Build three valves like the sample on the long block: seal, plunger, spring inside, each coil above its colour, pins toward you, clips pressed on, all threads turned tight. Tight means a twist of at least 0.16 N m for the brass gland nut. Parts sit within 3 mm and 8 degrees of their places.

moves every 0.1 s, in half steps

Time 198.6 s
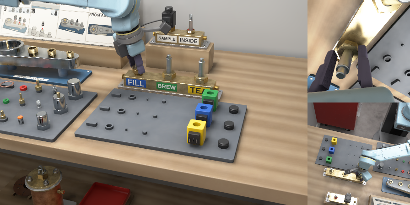C529 R486614493521597512548501412038e397552472

R520498500498490502500
R536496504495482506500
R521498514495476506500
R492498523495476506500
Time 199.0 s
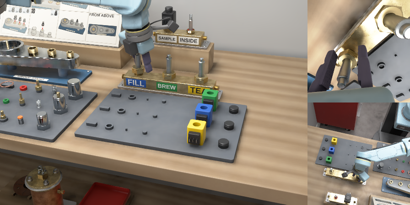C529 R490613496516598512560500420038e404552470

R466498501497476506500e483488504
R459500472497476506500
R475500467495476506500
R510500479495476506500
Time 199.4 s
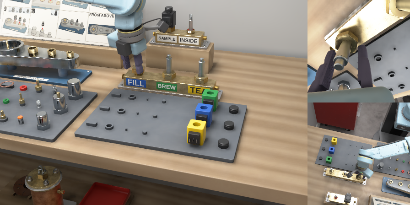C529 R485613492511599512571501430038e401548470

R537502508496486504500
R540500538
R518500538
R490500521
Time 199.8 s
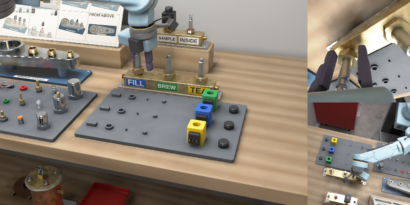C529 R491613497508599510576501435038e410552466

R465500492
R462502462
R476502461
R508500479
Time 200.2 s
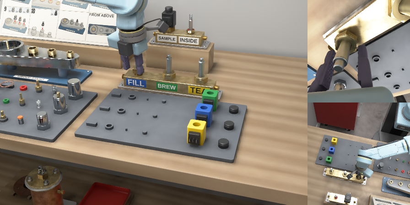C529 R486613491509599510576500435038e403547469

R535500508
R539500536
R520500538
R492500523
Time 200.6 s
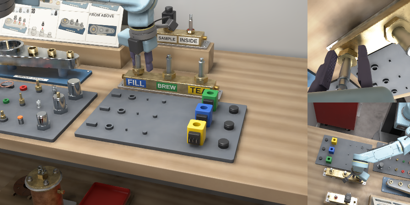C529 R491613497508599510576501435038e410551466

R467500493
R462500462e448474517
R476500461e469482509
R508500479e506496497
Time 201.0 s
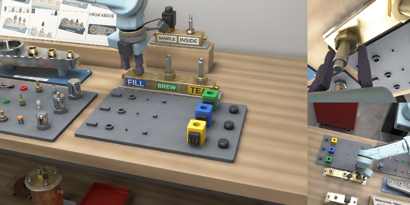C529 R486613491509599511576500435038e403548469

R535502508e537516488
R539502536e550532485
R520500538
R492500521
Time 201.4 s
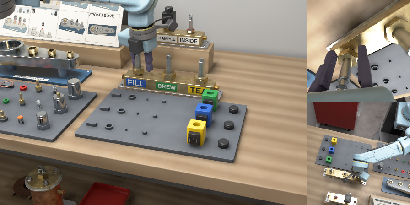C529 R491613497508599510576501435038e410552467

R467500493
R461500464
R478500464
R508500477
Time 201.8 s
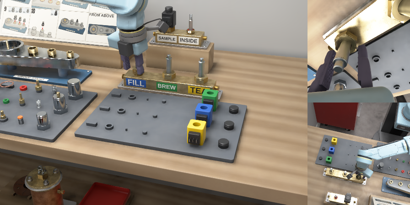C529 R485613492509599511576500435038e403548469

R535502508
R538502538
R520500538
R490500521
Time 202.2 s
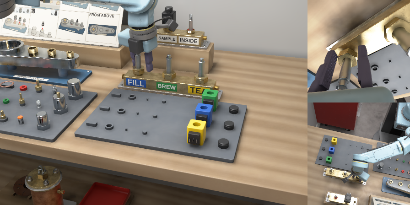C529 R491614497508599510576501435038e410552466

R465500492
R461500464
R478500464
R508500479e508498497
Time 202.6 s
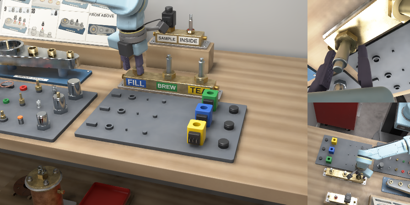C529 R486614491509599510576500435038e403547469

R535500508e535522489
R539502536
R520502538
R492500523
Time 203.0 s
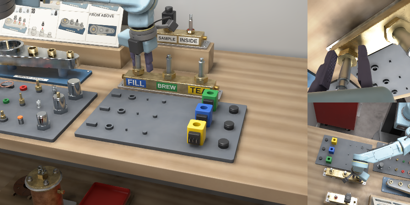C529 R491614497508599510576501435038e410552466

R465500492
R462500462
R478500464
R508500479
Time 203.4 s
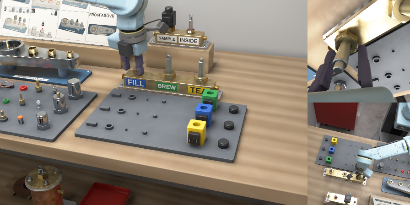C529 R486614491509599510576500435038e403548469

R535500508
R539500536
R522500538
R492500521
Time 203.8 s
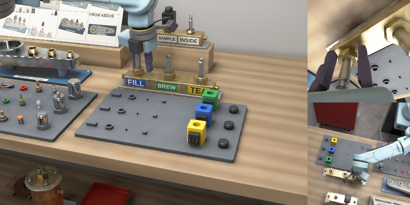C529 R491614497508599510576501435038e410552466

R467500493
R459500464e448474519
R476500463
R508500479
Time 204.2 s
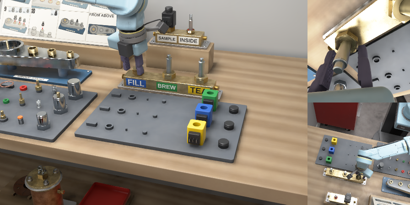C529 R486614491509599511576500435038e403548469

R535502508
R539502536
R520500538
R492500521
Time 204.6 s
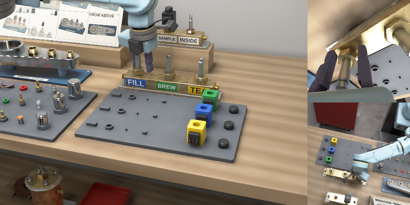C529 R491614497508599510576501435038e410552466

R465500492
R459500464
R473500469
R497500488
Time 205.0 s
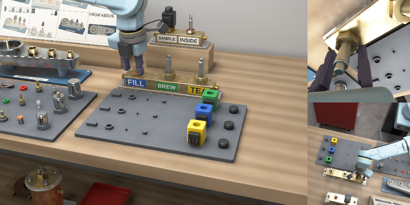C529 R485614492509599510576500434038e403548469

R508500497
hold
hold
hold
R505500492
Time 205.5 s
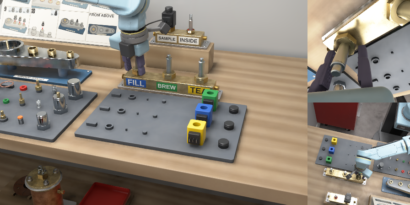C529 R486614492508599510576500435038e404548469

R511500489
R525500513
R536500538
R520500538
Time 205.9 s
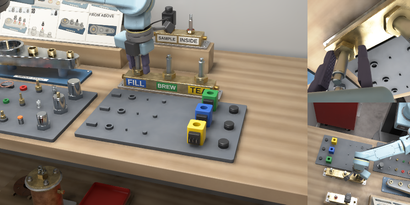C529 R490614495508599510576501435039e409551467

R490500521
R465500492e458490518
R461500464e448476517
R478500464e471480507
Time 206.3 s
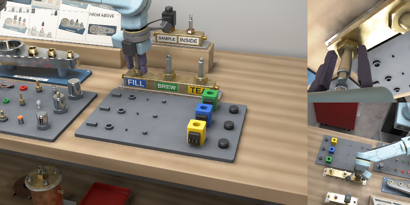C529 R487614494509599510576500434038e404549469

R508500479
R535502508
R538502538
R520500538
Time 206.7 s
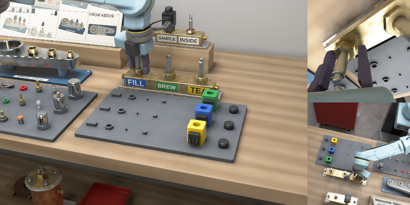C529 R490614495508599511576501435039e409551467

R492500521
R465500492
R461502464
R478500464
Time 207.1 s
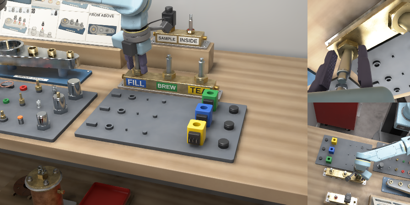C529 R486614493509599510575500434038e404549469

R508500479
R535500508
R539500536
R520500538
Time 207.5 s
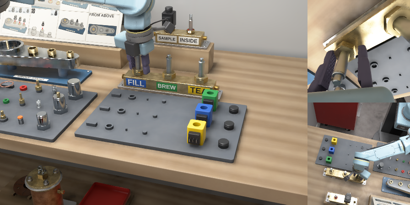C529 R490614495508599510576501435039e409551467

R492500521
R467500493e460488516
R459500464e448476519
R476500461
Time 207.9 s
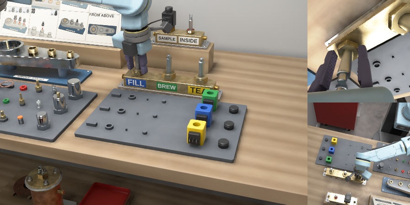C529 R487614493509599510575500434038e404549469

R506500479
R535502508
R538502538
R520500538
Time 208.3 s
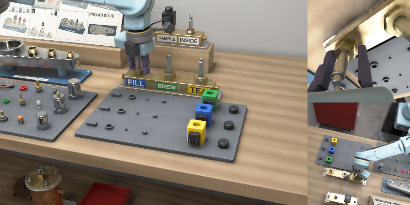C529 R489614494508599511576501435039e409551467

R492500521
R465500492
R461500464
R478500464
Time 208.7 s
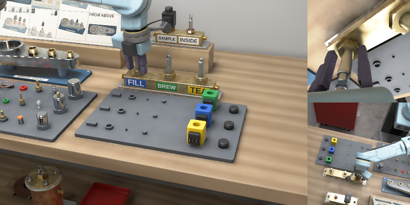C529 R486615493509599510576500434038e404549469

R508500479
R535500508
R541500536
R525500531
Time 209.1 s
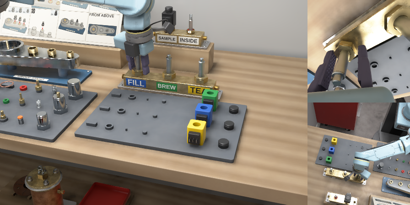C529 R490614495508599510576501435039e409551467

R501500512
R492500503
hold
hold
